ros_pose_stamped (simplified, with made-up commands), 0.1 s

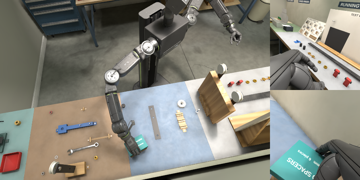R 467 -643 73, 13 11 -98, 98 -17 11, 81, tips 14 -15 101, 18 84 106, 4 81 105, -11 80 102, -23 81 89. L 401 404 193, 47 -67 -58, -82 -57 0, 15, tips 13 -20 104, 13 -59 105, 5 -36 62, -8 -34 55, -18 -33 50. Base. Camera 610 -709 1098, -39 27 -88, 64 77 -5
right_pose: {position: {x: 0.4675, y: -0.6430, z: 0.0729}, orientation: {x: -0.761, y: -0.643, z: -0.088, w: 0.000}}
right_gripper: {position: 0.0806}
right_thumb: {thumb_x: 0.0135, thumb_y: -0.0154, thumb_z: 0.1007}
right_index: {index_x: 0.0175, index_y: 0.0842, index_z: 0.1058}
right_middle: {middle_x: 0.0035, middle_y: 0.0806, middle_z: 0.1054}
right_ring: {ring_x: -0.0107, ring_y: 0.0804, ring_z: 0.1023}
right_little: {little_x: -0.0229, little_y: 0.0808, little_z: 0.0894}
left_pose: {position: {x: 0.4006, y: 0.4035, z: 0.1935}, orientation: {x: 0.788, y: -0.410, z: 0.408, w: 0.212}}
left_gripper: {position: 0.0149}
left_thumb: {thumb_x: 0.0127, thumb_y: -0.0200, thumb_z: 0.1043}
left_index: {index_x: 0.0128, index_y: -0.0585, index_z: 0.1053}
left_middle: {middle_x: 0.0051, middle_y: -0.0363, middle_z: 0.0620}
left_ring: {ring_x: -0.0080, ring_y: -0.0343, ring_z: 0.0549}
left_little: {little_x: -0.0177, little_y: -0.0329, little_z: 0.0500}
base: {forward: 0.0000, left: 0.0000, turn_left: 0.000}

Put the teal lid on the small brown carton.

right_pose: {position: {x: 0.4685, y: -0.6435, z: 0.0650}, orientation: {x: -0.761, y: -0.643, z: -0.088, w: 0.000}}
right_gripper: {position: 0.0698}
right_thumb: {thumb_x: 0.0117, thumb_y: -0.0092, thumb_z: 0.1023}
right_index: {index_x: 0.0173, index_y: 0.0809, index_z: 0.1066}
right_middle: {middle_x: 0.0033, middle_y: 0.0762, middle_z: 0.1052}
right_ring: {ring_x: -0.0101, ring_y: 0.0777, ring_z: 0.1022}
right_little: {little_x: -0.0228, little_y: 0.0798, little_z: 0.0900}
left_pose: {position: {x: 0.4004, y: 0.4036, z: 0.1935}, orientation: {x: 0.788, y: -0.410, z: 0.409, w: 0.212}}
left_gripper: {position: 0.0150}
left_thumb: {thumb_x: 0.0130, thumb_y: -0.0203, thumb_z: 0.1044}
left_index: {index_x: 0.0127, index_y: -0.0582, index_z: 0.1052}
left_middle: {middle_x: 0.0048, middle_y: -0.0366, middle_z: 0.0618}
left_little: {little_x: -0.0173, little_y: -0.0332, little_z: 0.0495}
base: {forward: 0.0000, left: -0.0001, turn_left: 0.000}
